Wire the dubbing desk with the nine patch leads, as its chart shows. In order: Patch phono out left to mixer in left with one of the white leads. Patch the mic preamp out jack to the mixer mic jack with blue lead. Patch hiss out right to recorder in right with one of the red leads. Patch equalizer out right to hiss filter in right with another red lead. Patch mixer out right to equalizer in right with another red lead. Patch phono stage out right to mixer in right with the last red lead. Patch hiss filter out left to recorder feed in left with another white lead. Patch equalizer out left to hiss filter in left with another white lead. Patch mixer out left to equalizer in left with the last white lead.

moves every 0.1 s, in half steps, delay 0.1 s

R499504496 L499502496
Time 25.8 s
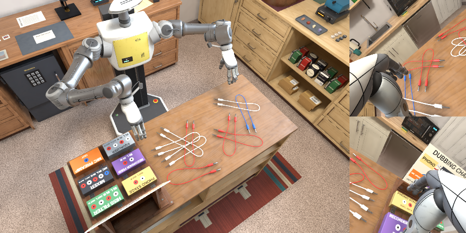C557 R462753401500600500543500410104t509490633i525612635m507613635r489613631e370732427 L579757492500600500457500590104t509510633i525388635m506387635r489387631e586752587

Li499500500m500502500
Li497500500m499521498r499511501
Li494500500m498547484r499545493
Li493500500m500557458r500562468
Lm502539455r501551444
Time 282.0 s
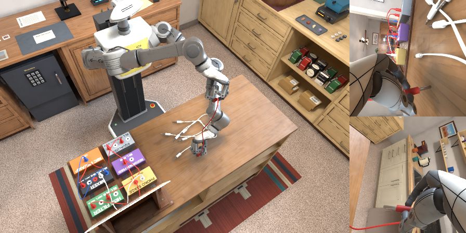C557 R547696399498586450600500495002t517537623i519562624m507548570r489546561e445685437 L540809390497570429598516511002t518462623i519435624m507453580r489457571e565766509

Lt500492497i501508496m500500496r500500497
Lt501489496i502511495
R498504494500498500500 L501500496t501490496m500500497r500500497
R489514490496492501500 L501474496t501489496i502510495m500500497r500500497
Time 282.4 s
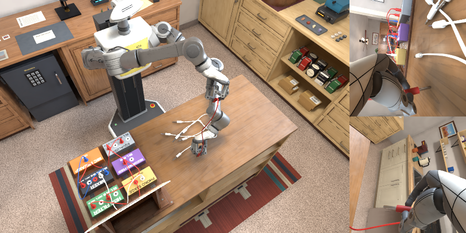C557 R547696399498586450600500495002t517537623i519562624m507548570r489546561e444685437 L540809390497570429598516511000t518461622i519437623m507453576r489457568e565766509

R475530484494484500500e431492456 L501446496499500498500t501490496m500500497r500500497
R452552475489474499500e398500431 L501424498498496494500t501490496m500500497r500499497
R434568468489468499500t502507498i501494497 L504416499498490492500t501490497m500500497r500499497
R423578466489466499500t502508497i501493496m500500499r500501500 L502422501498486494500t501490497m500500497r500499497
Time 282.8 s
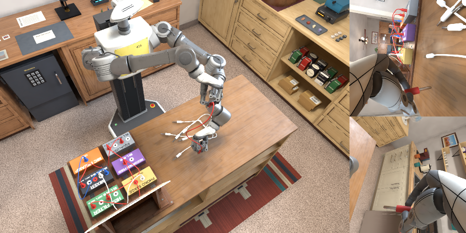C557 R539705395507582444599499511002t517537623i519562624m507548570r489546561e428687424 L541794390502569428598513514000t518460622i519437623m507453572r489456564e569757511

R423582464489466499500t502509497i502492496 L502434501497484495500t501490497m500500497r500499497e529430534
R425584466489466499500t502510497i502491496r500501499 L504444501497482495500t501490496m500499497e524422531
R427584465489468499500t502511496i502490495m500500499 L506448500497482495500t501490496r500499498e522424529
R425582464491468496500t502512496i501489495 L506454500497480495500t501490496r500498499
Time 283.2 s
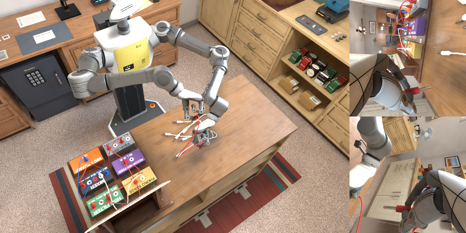C557 R524721389522577440594500534001t517537623i520562624m507548568r489547561e405696412 L542781391513568428596509526000t518460622i519437623m507452568r489455561e573743516

R425584464491468496500 L504460501497480495500t501490497
R425580464491468496500e390544481 L504458501495482495500t501490497
R425584464493470496500e396540490 L505464503497482495500t501490497
R427582465492470494500 L507466502497480495500t501490496
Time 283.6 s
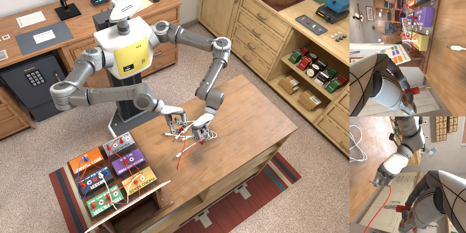C557 R508737382538571441584500554001t517537623i519562624m507548568r489547560e385708407 L543772392526565429592506539000t518460622i519437623m507452568r489453560e574733519

R427582465492468494500 L506468500497480495500t500490496
R426582463492468492500 L506470500497478495500t500490496
R428582461492468492500 L506470500496478493500t500490497
R428582463492466492500 L506468500498476492500t500490497
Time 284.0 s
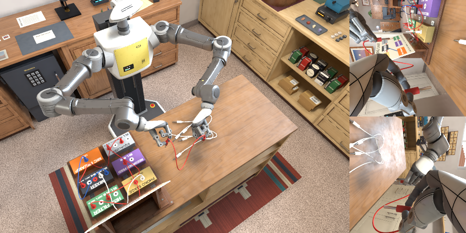C557 R493753376555565447570499571001t517537623i519562624m507548568r489547560e368720406 L544765393539562432585503552000t518460622i519437623m507452568r489453560e575735519

R433576466492466492500 L506470500498476492500t500490497
R450558474494472493500 L504476499498480492500t501489496
R468538481497478495500 L504486499498486494500
R489518490 L504494499
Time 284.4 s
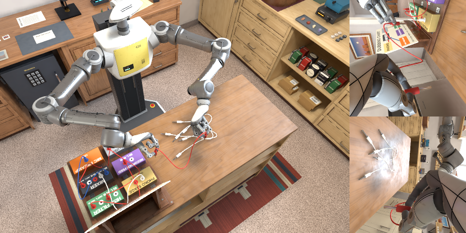C557 R482764371568559456554500584001t517537623i519562624m507548568r489547560e360734407 L544759393552559438577500564000t518460622i519437623m507452568r489453560e574736518

Rt502510496i502490495
Rt502507498i501494497
Rt502505498i501495498
Rm500500501r500499501
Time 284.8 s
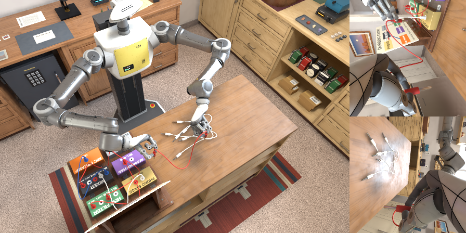C557 R482765371569559457553500585001t517537623i519562624m507548568r489547560e361734407 L545759394552559438577500564000t518460622i519437623m507452568r489453560e574736517

hold
Rt502506498
L504506499
hold
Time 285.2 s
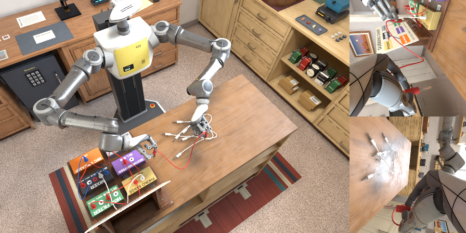C557 R482765371569559457553500585002t517537623i519562624m507548569r489546561e361734407 L544759394552559438577500564000t518460622i519437623m507452568r489453560e574736517

L504504499
hold
hold
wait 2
B498494498
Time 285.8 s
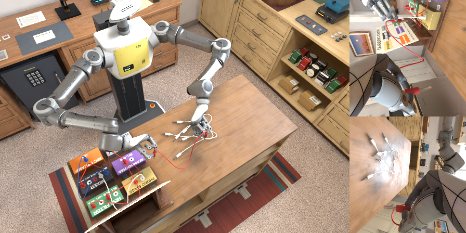C557 R482765371569559457553500585002t517537623i519562624m507548569r489546561e361734407 L545759394552559438577500564000t518460622i519437623m507452568r489453560e574736518

B494483494
B489468489
B485456484
B481447481
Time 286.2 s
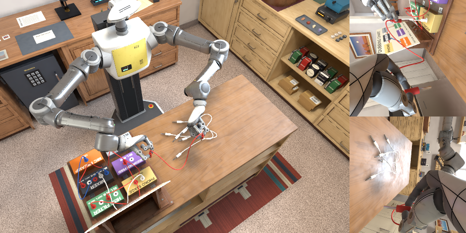C557 R471765368567559455555500583002t517537623i519562624m507548569r489546561e345734406 L534759389550559437578500562000t518460622i519437623m507452568r489453560e562736510

B479442479
B478440478
L508504500500498500500 B479441478
B481446480
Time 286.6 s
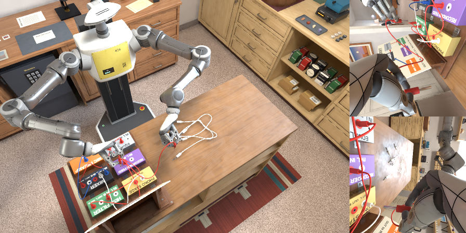C557 R433765359565559452560500580002t517537623i519562624m507548569r489546561e311734405 L497759377547559434582499558000t518460622i519437623m507452568r489453560e534736496

B484454483
B488465487
L510506499 B493478492
hold
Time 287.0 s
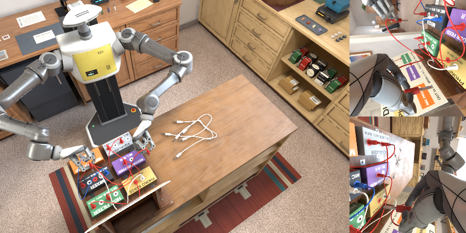C557 R406765354563558449564499577002t517537623i519562624m507548569r489546561e291734405 L471759369545558432584499555000t518460622i519437623m507452568r489453560e516737488

hold
hold
hold
hold
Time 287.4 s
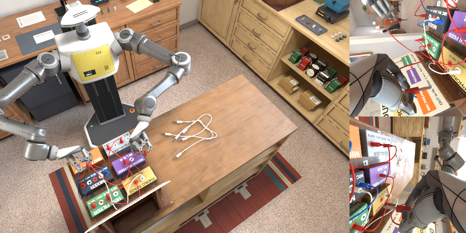C557 R407765354562559449564500577002t517537623i519562624m507548569r489546561e290734405 L472759369544559432584500555000t518460622i519437623m507452568r489453560e516737488

hold
hold
hold
R503524497500496500500 L502508499
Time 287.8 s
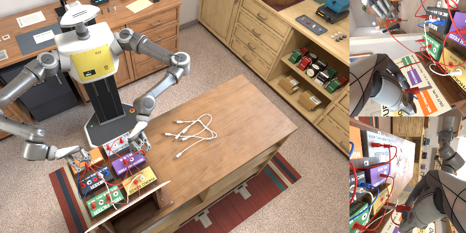C557 R405765354563559449564500577002t517537623i519562624m507548569r489546561e290734405 L470759369544559432584499554000t518460622i519437623m507452568r489453560e516737488

R501546496500490500500 L497514503500498500500
R498568494500484500500 L489522505500496500500
R500580494501482502500e503540497 L485528506501494502500
R500584494501482502500e502540499 L483532506501494502500
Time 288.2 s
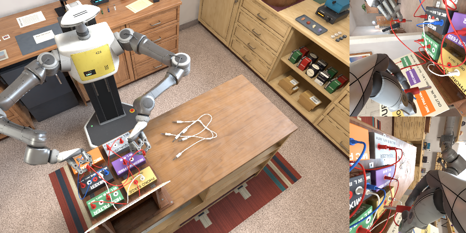C557 R405774354567558454557500582002t517537623i519562624m507548569r489546561e292743404 L469762370546559433583499556000t518460622i519437623m507452568r489453560e516740487

R501580496500486500500e504534499 L486530508500494500500
R501566498500492500500 L491524506500496500500
R501546498 L495516503
R503524497
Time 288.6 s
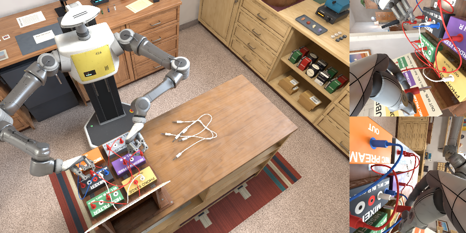C557 R405789354570559460550500586002t517537623i519562624m507548569r489546561e294750403 L466766372548559435581500559000t518460622i519437623m507452568r489453560e515744486

hold
hold
hold
hold
hold
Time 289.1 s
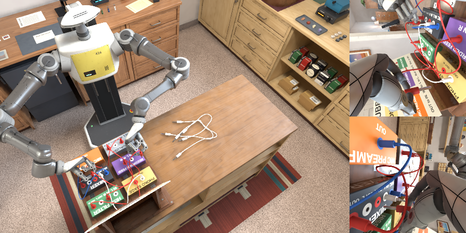C557 R405791354570559459550500586002t517537623i519562624m507548569r489546561e295751403 L466767372548559435581500559000t518460622i519437623m507452568r489453560e515744486

R502500499
hold
hold
hold
R501508498506500498500
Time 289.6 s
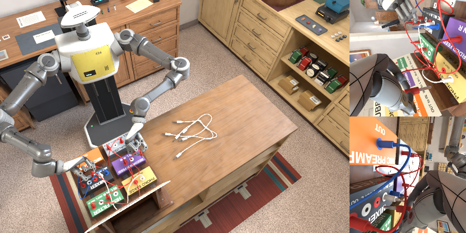C557 R405790354570559459550500586002t517537623i519562624m507548569r489546561e294751403 L466767372548559435581500559000t518460622i519437623m507452568r489453560e515744486

R499514498513500495500
R499516496517500494500
R499516496515500494500
R499516496510500497500
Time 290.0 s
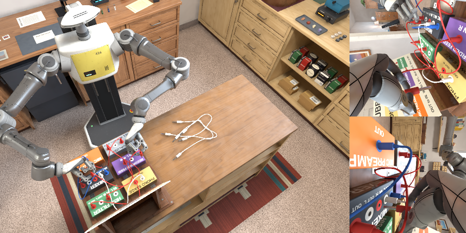C557 R405793354572560465550490586002t517537623i519562624m507548569r489546561e295754403 L466767372548559435581500559000t518460622i519437623m507452568r489453560e515744486

R501516498
R503516497
R503518497
R501518496
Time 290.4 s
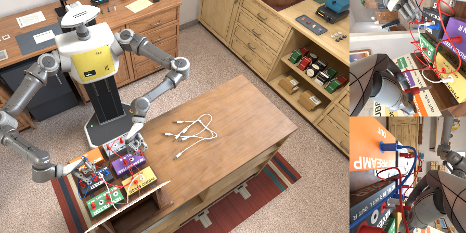C557 R405795354572560466550488586002t517537623i519562624m507548569r489546561e296756403 L466767372548559435581500559000t518460622i519437623m507452568r489453560e515744486

R501518498
R501514498
hold
Ri501493497
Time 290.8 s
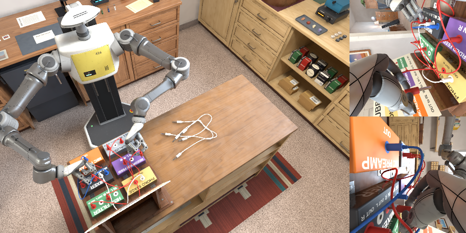C557 R404797354572560466550488586002t517537623i519562624m507548569r489546561e296757404 L466767372548559435581500559000t518460622i519437623m507452568r489453560e515744486

Rt501507498
Rt501509497i502491496
Rt501510497m500500499r500501499
R503506497t502517493i503483491m500500501r499500500
R503508497t503528486i505473482r500500501
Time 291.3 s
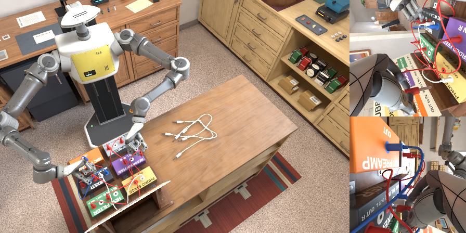C557 R404797354572560466550488586001t518538622i520562624m507548568r489546561e296757404 L466767372548559435581500559000t518460622i519437623m507452568r489453560e515744486

R503512497t505536479i506467473m500500501
R503520497t505536479m500500499r500500499
R503526497t505536479i507468475
R504530499t505536479e491500504
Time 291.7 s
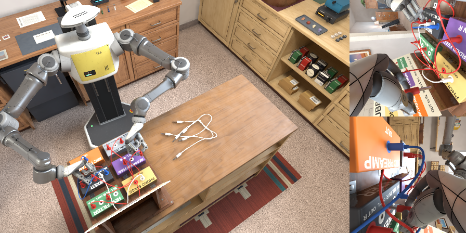C557 R404799354572560466550488586000t518538622i520560623m507548569r489546561e296759404 L466767372548559435581500559000t518460622i519437623m507452568r489453560e515744486

R504528499t505536479
R502534499t505536479m500501499
R502540499t505536479
R503540497t505536479r500501500
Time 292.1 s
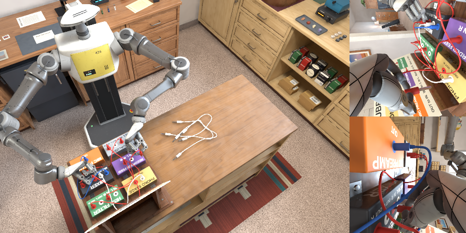C557 R404802354572560465550489586000t518538622i519560623m507549568r489546560e297760404 L466767372548559435581500559000t518460622i519437623m507452568r489453560e515744486

R503532497t505536479
Rt505536479
Rt505536479
Rt505536479
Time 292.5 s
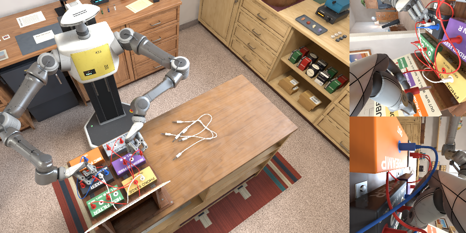C557 R404803354572559465550489586000t518538622i519561623m507549568r489547560e297761404 L466766372548559434581500559000t518460622i519437623m507452568r489453560e515744486

R504530499t505536479
R504526499t504534482i507470478m500499501r500499500
R504520499t502520491i504483489m500498505r500498504
R503514497500498500500t500501498i500501498m499500507r500497508
R503508497t499493500i499510501m499499509r500500508
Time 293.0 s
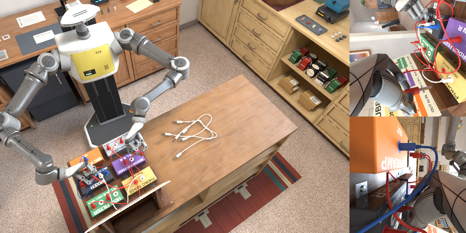C557 R404803354572560465550489586000t518538622i519561622m507547571r489545563e297761404 L466767372548559435581500559000t518460622i519437623m507452568r489453560e515744486

R503502497500500500500t498492501i498511502r500499506 L501502496500498500500
R504494499t498491501i498509502m500499504r500499504 L500502494
R496484501i499502501m500500502 L496502486500494500500
R488466503498500501500t499496500i500499500m500500502e465464509 L490502470501488502500
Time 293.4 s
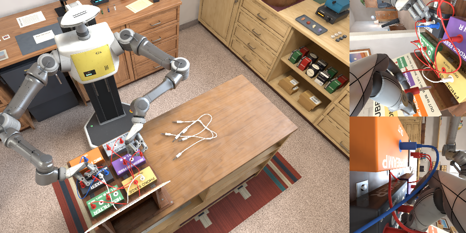C557 R405803354572560465550489586013t516530622i518572624m507547579r489543571e296760404 L466767371548559435580500560000t518460622i519437623m507452568r489453560e514744485

R475446500496500501500e455448512 L480504445501482502500
R464428497t500499500 L472512423500476500500
R454420489497498503500 L468530415499472498500
R448420484497498503500t500501501 L472554423499470498500
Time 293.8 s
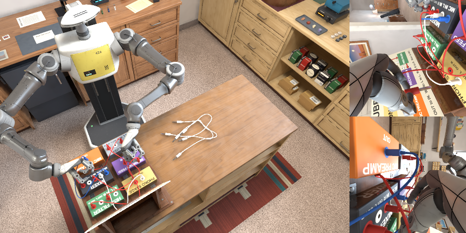C557 R398790354572559464551491586015t516528622i518571624m507546580r489543572e289751406 L462768360557559443571500570000t518460622i519437623m507452568r489453560e501747471

R452428481496496501500t500502500e459448517 L479574443498474501500
R458440482496494501500t500503500e471456514 L489590466498484501500
R471452483495494503500 L497590482498492501500
R482468488495494503500 L502574493e493536504
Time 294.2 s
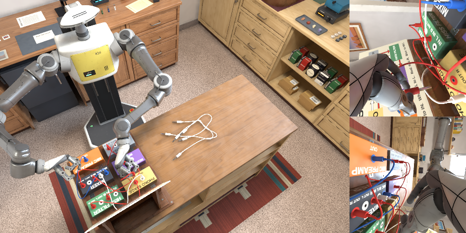C557 R388776351572559464548495587013t516530622i518571624m507546580r489543572e286743407 L457783350565559452559500580000t518460622i519437623m507452568r489453560e489758464

R490478494494496502500 L501550498
R493484496496496501500 L501524498
R495490497496498501500 L501512498
L503504497
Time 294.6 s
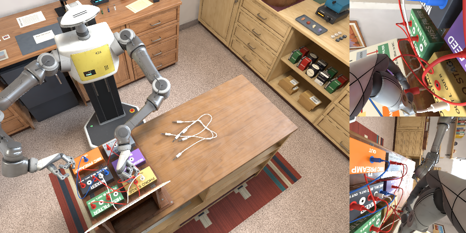C557 R385771350572559464546499589012t516531622i518571624m507546580r489543572e285741408 L457791350565559452559501581000t518460622i519437623m507452568r489453560e489761464

R503502497499500502500
R505504497499500502500
hold
R504502499
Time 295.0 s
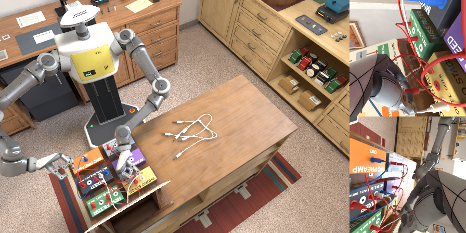C557 R385770350572559463546500589012t516531622i518571624m507546580r489543572e285741407 L457791350565559452559501581000t518460622i519437623m507452568r489453560e489761465

hold
hold
L507508496493500496500
L511512493488500493500
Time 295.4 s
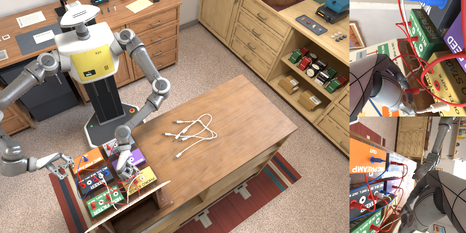C557 R385770350572559463546500589012t516531622i518571624m507546580r489543572e285741408 L458791349566558451559501581000t518460622i519437623m507452568r489453560e489762465

L513516488490500494500
L512514484
L502514483498500501500
L491510482
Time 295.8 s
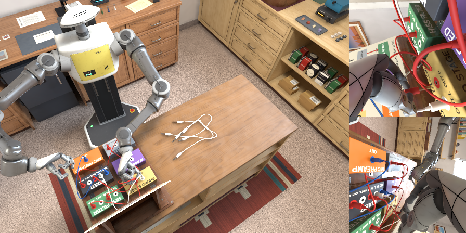C557 R385770350572559463546500589012t516531622i518571624m507546580r489543572e285741408 L459793347567554449559504581000t518460622i519437623m507452568r489453560e487765465

L485508483
L486504485
L486504487
L491504490
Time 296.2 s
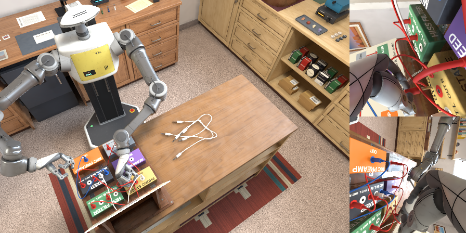C557 R385770350572559463546500589012t516531622i518571624m507546580r489543572e285741408 L456793344567554449559504581000t518460622i519437623m507452568r489453560e483765462

L497504497
L503504503
L513502511
L519500518
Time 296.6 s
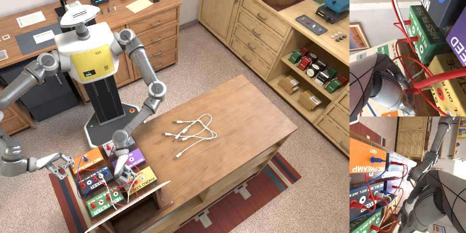C557 R385770350572559463546500589012t516531622i518571624m507546580r489543572e285741408 L456793345567554449559504581000t518460622i519437623m507452568r489453560e484766463

L520498520
L513498519
L507500511
hold
